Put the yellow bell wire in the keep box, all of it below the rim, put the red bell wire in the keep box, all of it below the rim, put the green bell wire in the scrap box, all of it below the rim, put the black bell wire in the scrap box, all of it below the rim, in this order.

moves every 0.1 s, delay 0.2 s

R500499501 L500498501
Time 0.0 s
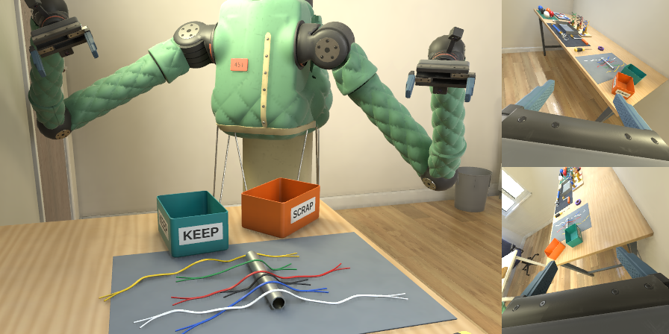C515 R398512529542555428410533472110e338564655 L600529515462539416409498541110e653604634

hold
L498499500
R499498502 L496500498500501500500
L494500495500503501500
L492501493500504501500e496501488
L489502491501504501500e495501485
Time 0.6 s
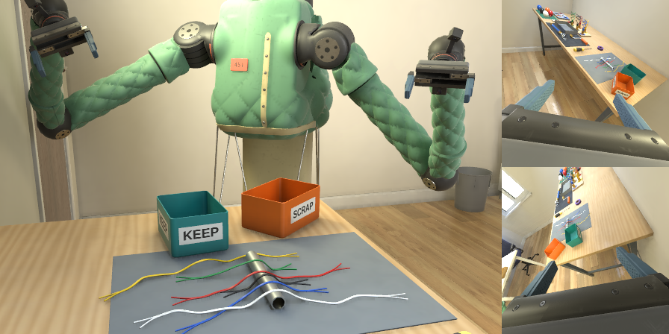C515 R398512529542555428410533472110e338564655 L599529514461539417409497542110e653604634

L485503488501505501500e495500484
L483503486500506501500e495500482
L481504484500507501500e494500480
L478504482501508502500e493500477
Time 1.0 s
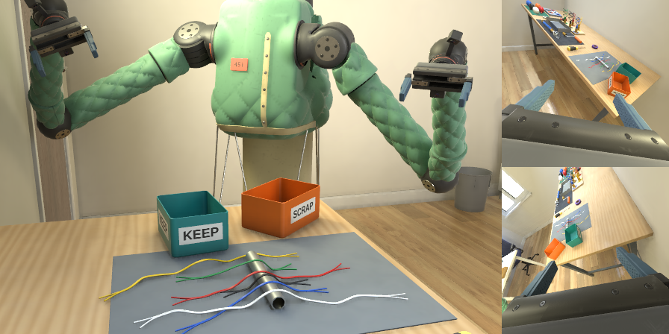C515 R398512528542555428410533472110e338564655 L594531509455540420412495548110e651604629

L475504481501509502500e492498475
L473505480501509501500e492499474
L469505478500510502500e491498471
L467505478500510502500e490497470
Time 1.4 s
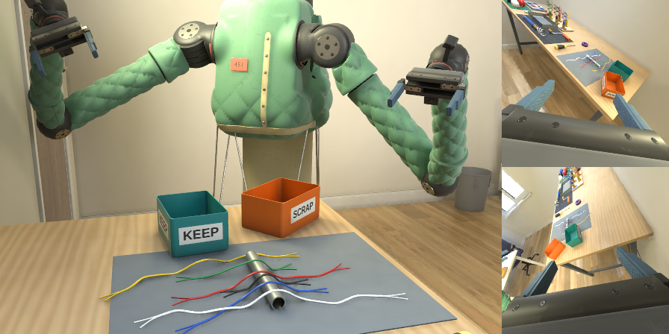C515 R398512528542555428410533472110e338564655 L584533501444539427419493558110e649604621

L465505478501511502500e489496469
L463505477501512501500e488494467
L461505477500512501500e488493467
L458505477500512501500
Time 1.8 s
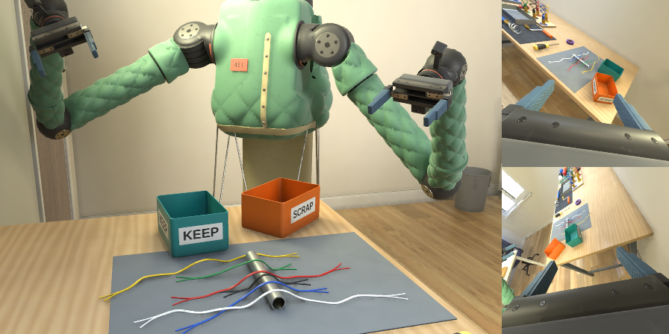C515 R398512528542555428410533472110e338564655 L570536491433539437429490569110e645603609

L458505478500511501500
L457505478500511501500e487489465
L456505479500511500500e488486464
L456505479500511500500e487485464
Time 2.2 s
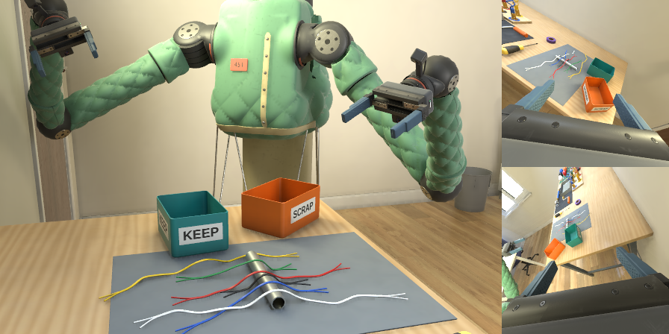C515 R398512528542555428410533472110e338564655 L552539481423538449442489580110e639600596

L457505480500511500500e485485465
L458506481500511500500e486483466
L458506481500510499500e486482466
L461506482499509499500e486481467
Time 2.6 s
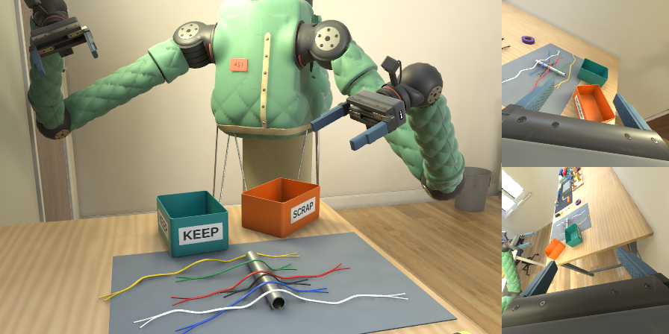C515 R398512529542555428410533472110e338564655 L533543471416539463456488589110e635594582

L463506482499509498500e486480468
L466507483499508498500e487479470
L468507483500507498500e487478471
L472507483500506498500e487478472
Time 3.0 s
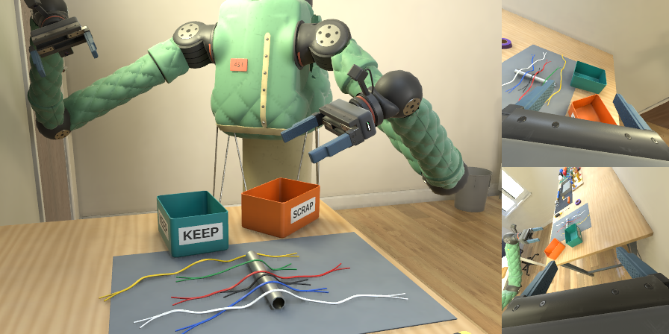C515 R398512529542555428410533472110e338564655 L517546463412541475468490594110e630586569

L475507483499506498500e488478474
L477508483499505497500e488478475
L481507483499504497500e488477476
L484507483498504497500e489477478
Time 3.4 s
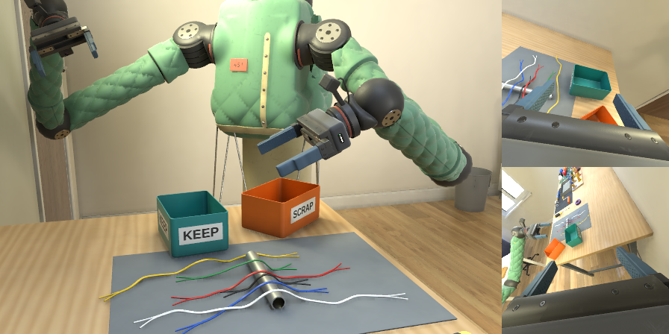C515 R398512529542555428410533472110e338564655 L505550456411543483477491597110e627576558

L488506483498503497500e489478480
L490506484499502497500e489480482
L493505484499502497500e490480483
L495505485499501497500e490481484
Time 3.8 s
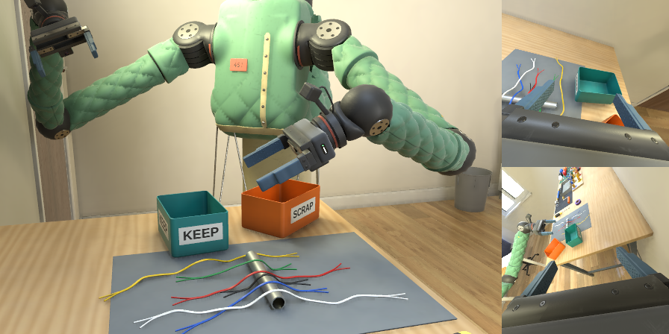C515 R398512529542555428410533472110e338564655 L499554448413547487482494598110e624566549

L498504485498501497500e491483486
L499503486e491484487
L501502486498500498500e491485488
L501502487498500497500e491486489
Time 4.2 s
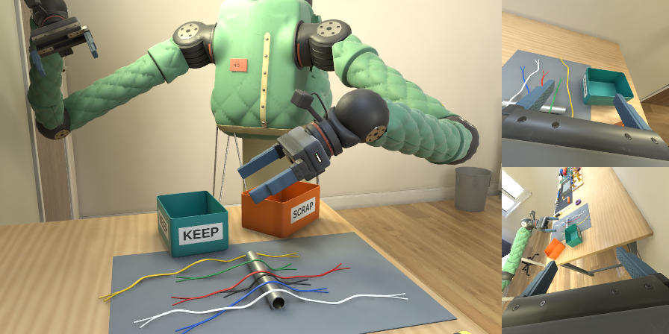C515 R398512529542555428410533472110e338564655 L497557441414550488484496599110e623557544

L502502489e490489490
R500499501 L502501492499500498500e491491492
L503500492e492492493
L502499494e492495494
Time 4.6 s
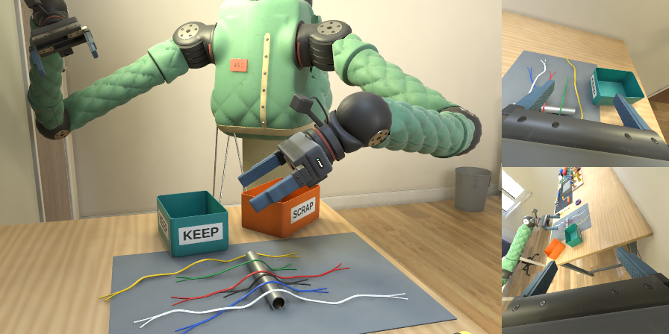C515 R398512529542555428410533472110e337564655 L497559435416552487484498599110e622551540

L501499496499500499500e492497495
L501498497e491498495
hold
hold
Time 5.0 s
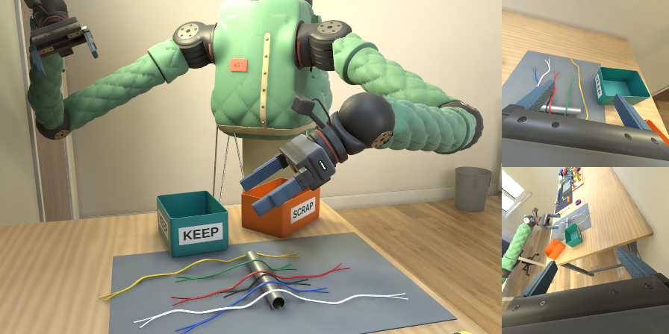C515 R398512528542555428410533472110e338564655 L498559433417553486484500599110e622548539

hold
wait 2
L500497503
hold
hold
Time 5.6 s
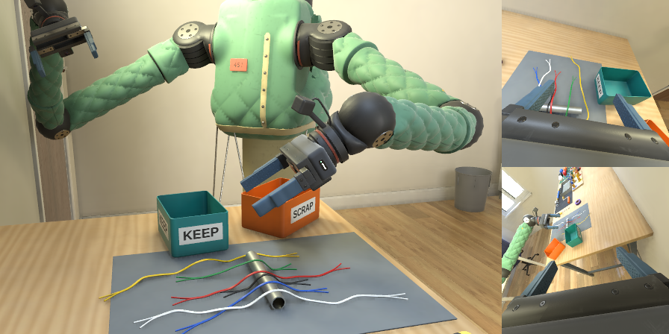C515 R398512528542555428410533472110e338564655 L498559432417554486484500599110e621547539

L500498501
hold
L499498501500499500460
L498501501500499500460
L495505500500499500460
L492510499500498500460
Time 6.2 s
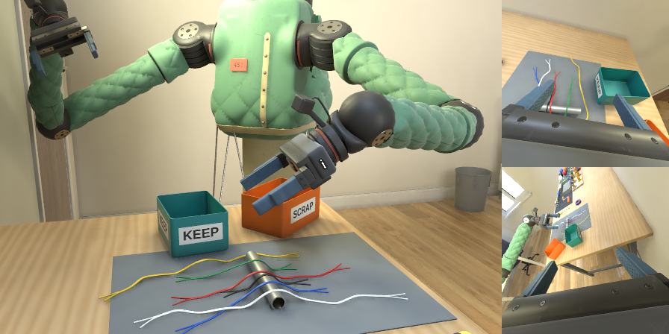C515 R398512528542555428410533472110e338564655 L498559433417554486483500599110e622547539

L489512499500497500460
L487515499500496500469
L486517498500496500500
L484519498499496500500
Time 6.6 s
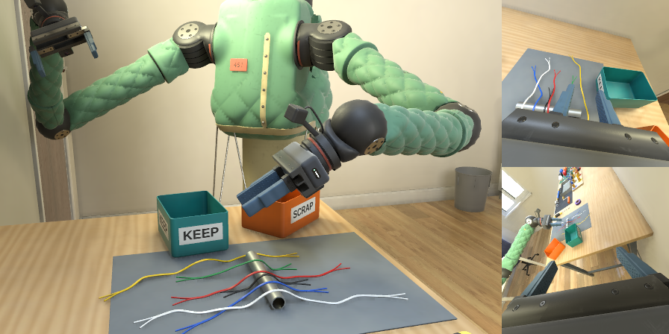C515 R398512528542555428410533472110e338564655 L495563432417554484481500598031e620549539

L483520498499495500500
L484521499500495500500
L487520498500496500500
L489518498
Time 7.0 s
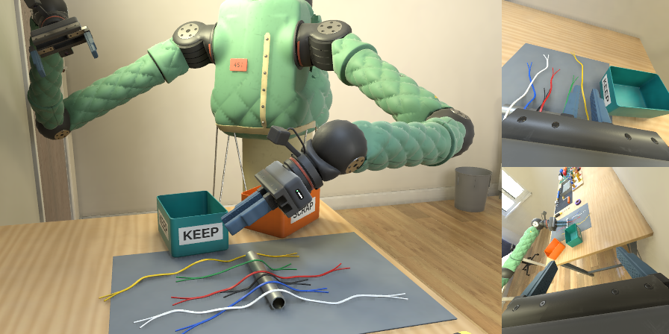C515 R398512528542555428410533472110e338564655 L488572431418554479475500597020e616552538

L491516499500499500500
L494513499500499500500
L496510500
L498505501
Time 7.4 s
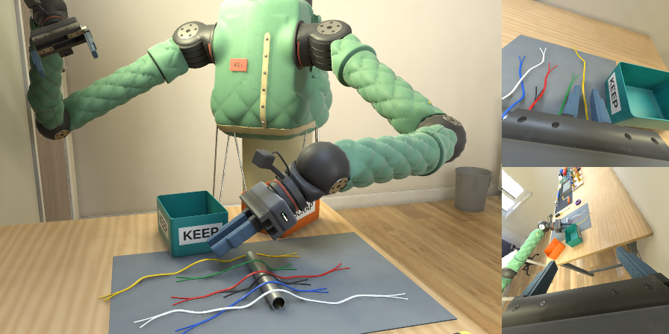C515 R398512529542555428410533472110e338564655 L483580430419554476471500596020e612556538

L499501501
hold
L500499501500500500480
hold
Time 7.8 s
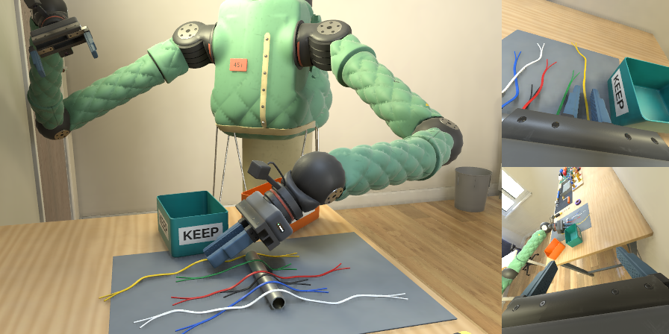C515 R398512529542555428410533472110e338564656 L482583429419554475471500596020e610557538

hold
hold
hold
hold
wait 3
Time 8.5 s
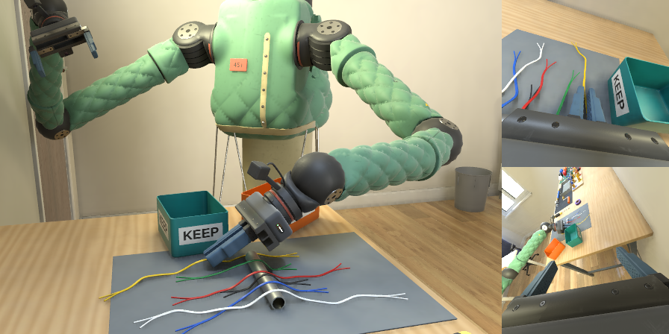C515 R398512529542555428410533472110e338564656 L482584429419554475471500596000e610557538

hold
hold
L501486501
L501473501
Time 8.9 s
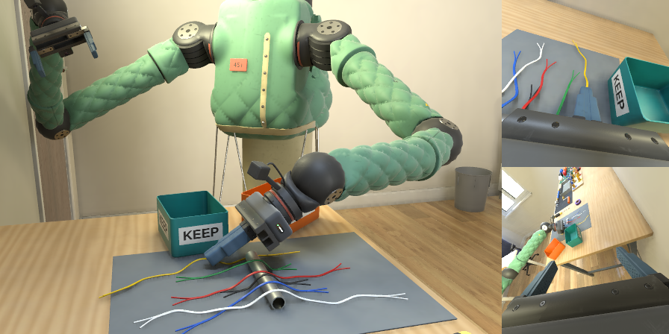C515 R398512529542555428410533472110e338564655 L482584429419554475471500596000e610557538

L500461501499501500500
L500457503499502500500
L501451503500503500500
L501448502500504499500
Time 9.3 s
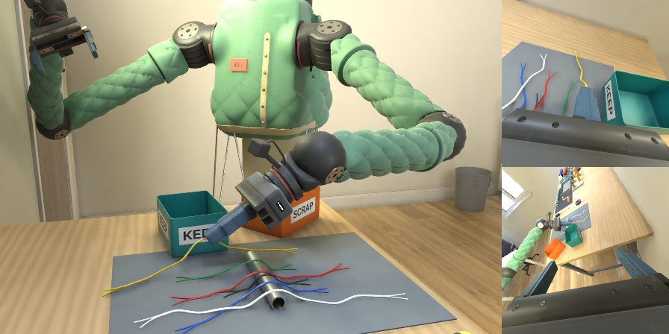C515 R398512529542555428410533472110e338564655 L482572430419553476472500596000e611554537

L500446503500505499500
L500447504500504500500
L500445504500504500500
L501445505500505500500
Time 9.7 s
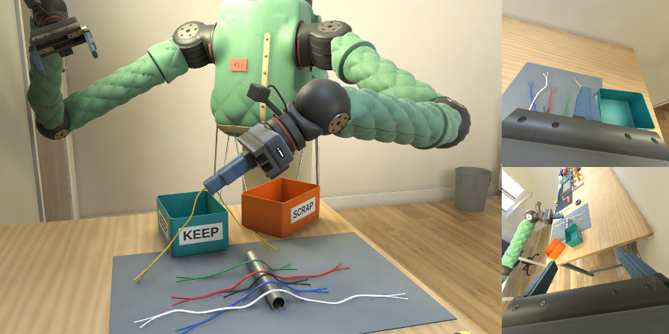C515 R398512529542555428410533472110e338564656 L482552430418554481477500597000e612545534

L502450513500508500500
L505456523500511499500
L507470535500514499500
L509485543500516499500
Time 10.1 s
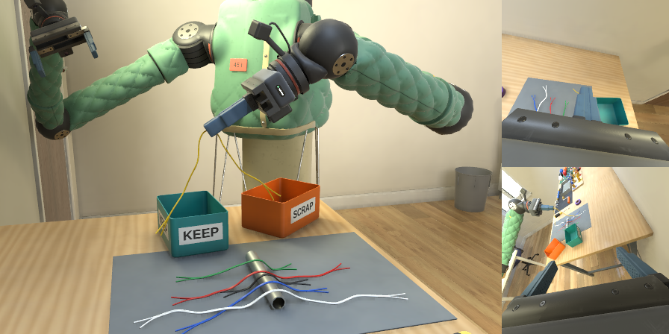C515 R398512529542555428410533472110e338564655 L482530434417554488486501599000e611536531

L510497545501517499500
L510501540501515499500
L507503533501512499500
L505501525500509500500
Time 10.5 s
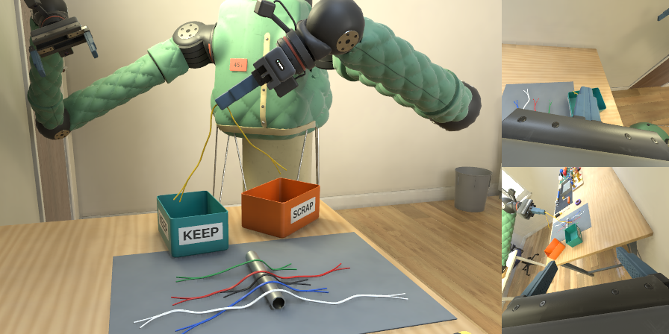C515 R398512529542555428410533472110e338564656 L486525451417556507508500600000e616534532

L503501514500505500500
hold
L500499501
hold
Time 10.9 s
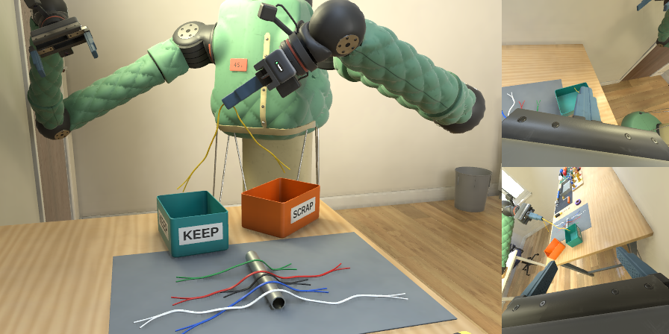C515 R398512529542555428410533472110e338564655 L488526459419556515519500598000e619536534

hold
hold
L500501501500501500500
L497512500500505500500
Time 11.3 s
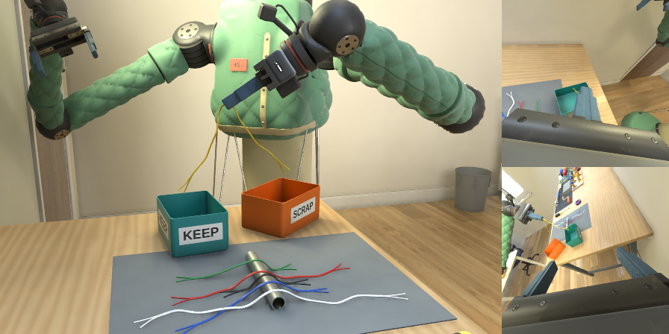C515 R398512528542555428410533472110e338564655 L488526459419556515519500598000e619536534

L493524499500509500500
L486529501500510500500
L479525504500509499500
L472513507500506499500
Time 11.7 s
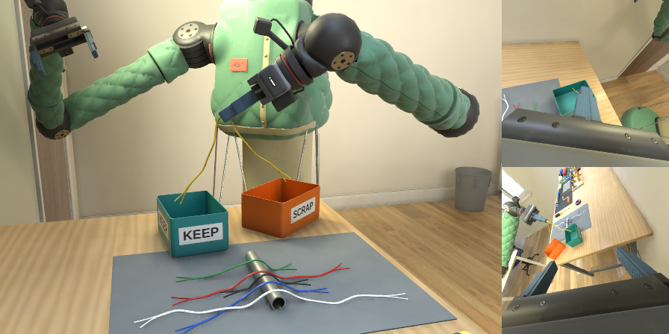C515 R398512529542555428410533472110e338564656 L486533458420556522527500596000e616538533

L466502511499503499500
L464496512499500498500
L463495513e472496490
L464496512499500499500
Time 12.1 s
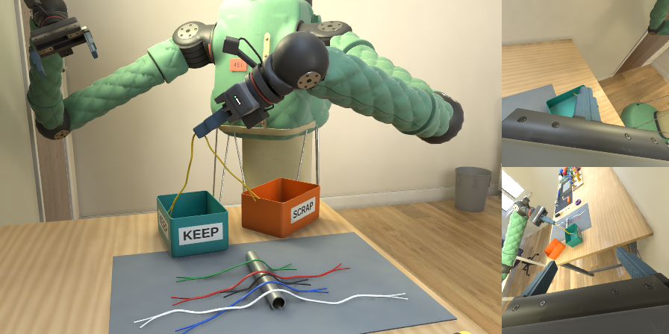C515 R398512528542555428410533472110e338564655 L474538461423557528534500594000e606541530

L465497512499500499500
L464497512499500498500
L467499511
L477512508499500497500
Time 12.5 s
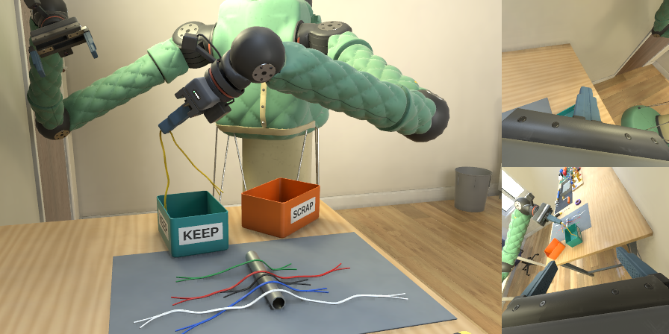C515 R398512529542555428410533472110e338564656 L458537466425559528534500594000e597540527

L491527503498500495500
L500536501498500494500
L506538498498499493500
L514535494496499490500
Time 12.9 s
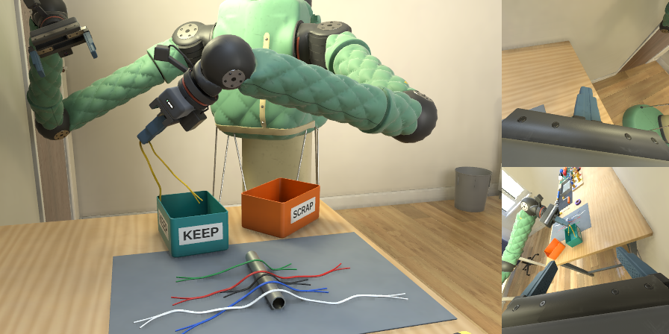C515 R398512529542555428410533472110e338564655 L450545469428564526534500594000e590540526

L522530490495500487500
L528525486494500485500
L529524485494500484500
L525524487495500486500
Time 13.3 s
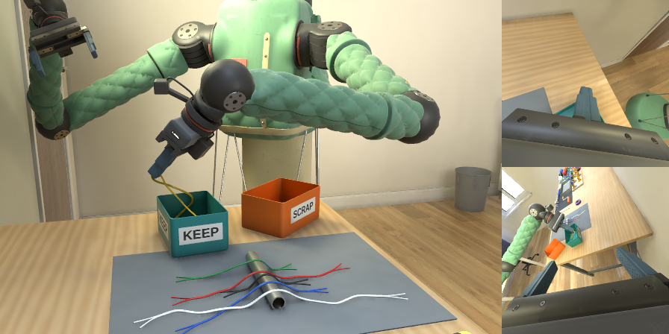C515 R398512529542555428410533472110e337564656 L456560465439576522534500594000e591540526

L518526491496500489500
L512527496497500492500
L506526499498500495500
L504523500499500496500
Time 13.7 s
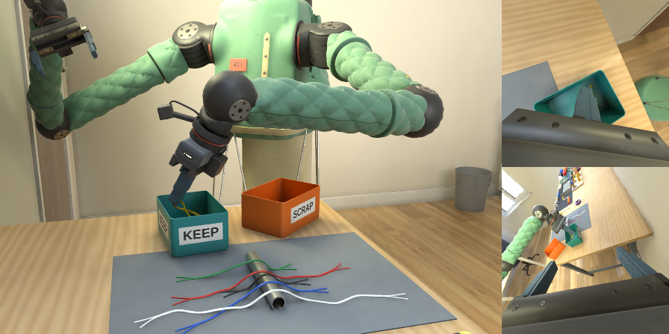C515 R398512529542555428410533472110e337564656 L465571460454587517534500594000e592537525

L503520500499500497500
L503511500
hold
hold
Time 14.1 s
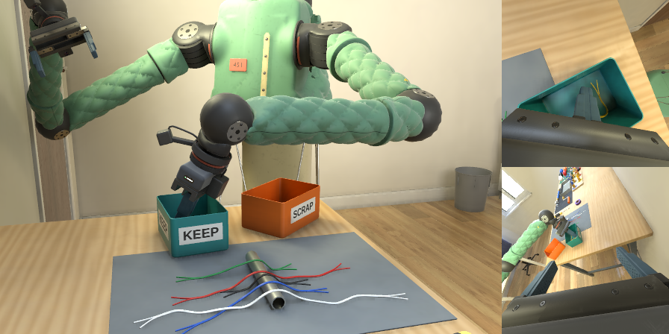C515 R398512529542555428410533472110e337564655 L466581460459590515534500594000e592539526

hold
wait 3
L501499500
hold
hold
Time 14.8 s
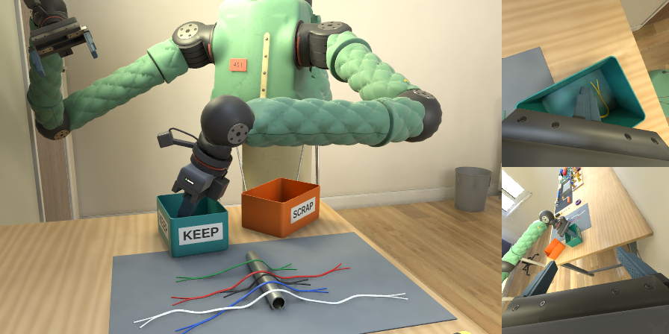C515 R398512529542555428410533472110e337564656 L466581460459590515534500594000e592539526

hold
L501498501500500500520
hold
hold
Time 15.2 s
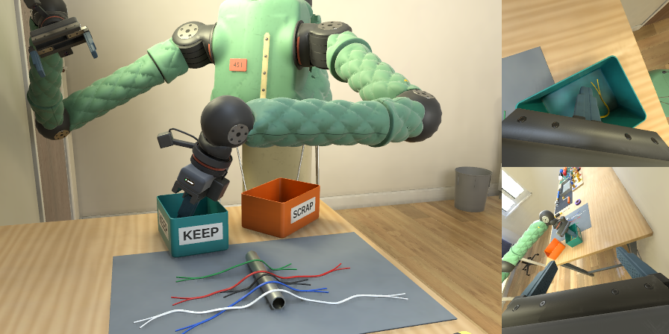C515 R398512529542555428410533472110e337564656 L466582460459590515534500594000e592539526

hold
hold
hold
L504484499500499502500
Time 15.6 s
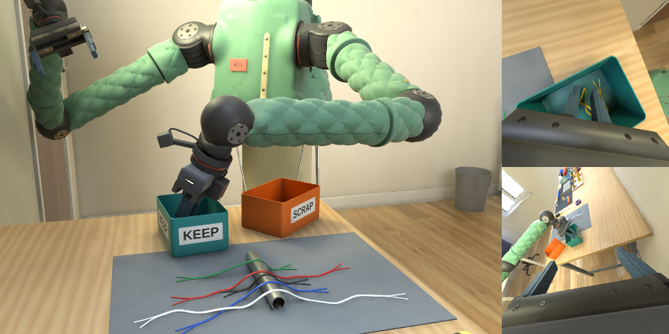C515 R398512529542555428410533472110e337564656 L466581460459590515534500594020e592539526

L507468497501498505500
L511457493502496507500
L516457489502494509500
L524466479502491511500
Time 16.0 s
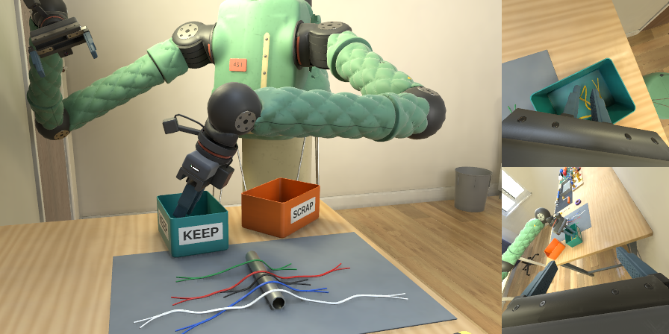C515 R398512529542555428410533472110e337564655 L468573458455588515532500595020e594538526

L532480470502488512500
L534494466502487512500
L535500465501487512500
L536504465501487511500
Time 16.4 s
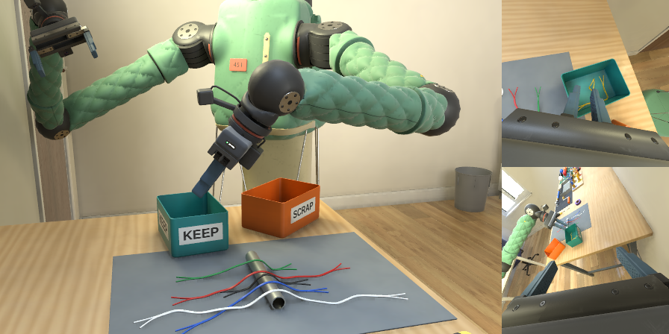C515 R398512529542555428410533472110e337564656 L479562448440579510518501598020e603536528

L535507466500488511500
L535510467500488511500
L535513466500488511500
L534515468499489511500
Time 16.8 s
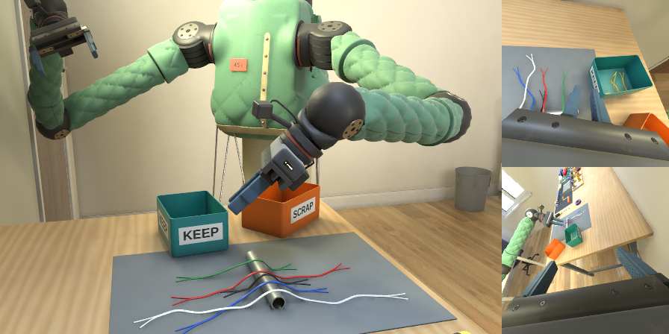C515 R398512529542555428410533472110e337564656 L493564433427568499500501600020e611541532

L532517470499490510500
L526514476499492508500
L518510483499494506500
L510505491499496503500
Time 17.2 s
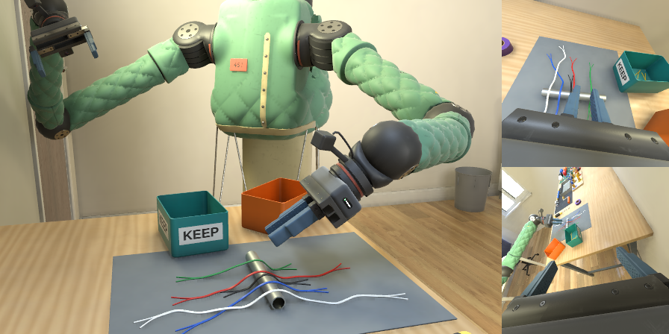C515 R398512528542555428410533472110e337564655 L507571419419557487484500599020e615548536

hold
L500497501
hold
hold
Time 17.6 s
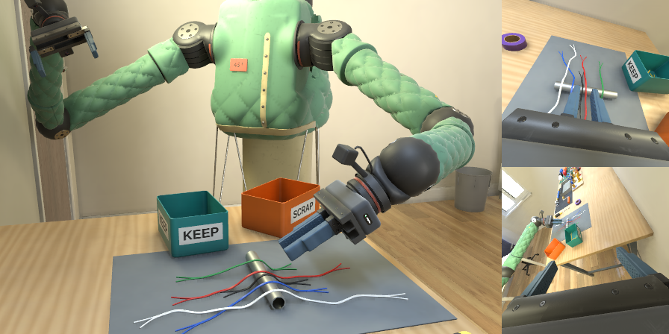C515 R398512528542555428410533472110e338564655 L511574416417553483480500598020e616551538

L500498501
hold
L499498502
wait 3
L489500499500498500500
L478504497500496500500
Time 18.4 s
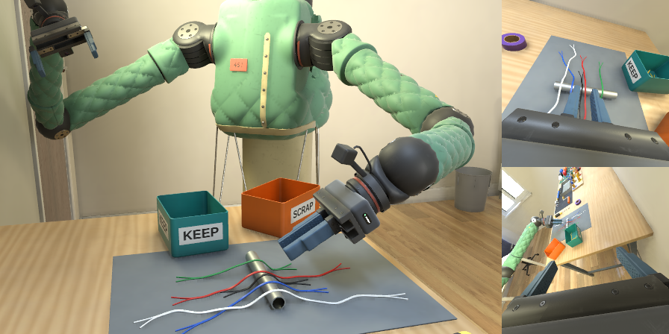C515 R398512529542555428410533472110e337564656 L511574416417553483480500598020e616551538

L471506497500495500500
L472507496499495500500
L476509497499496500500
L483511498500497500500
